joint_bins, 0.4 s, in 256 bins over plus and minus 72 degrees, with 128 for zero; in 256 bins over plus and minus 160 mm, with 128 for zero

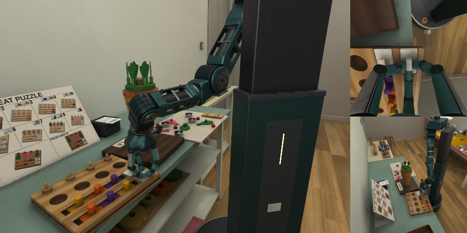R joints -121 31 56 -39 -97 -77, -96 419 804, 0 0 -100, -96 -29 0, 11, tips 0 -14 152, 14 8 152, -10 6 152. Torso joints 720. Base. Camera -717 389 1185, 95 -12 -30, -14 -99 -3

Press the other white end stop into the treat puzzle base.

129 124 148 126 117 117 43 128 121 129 134 131 128 120 133 129 128 128 128 128
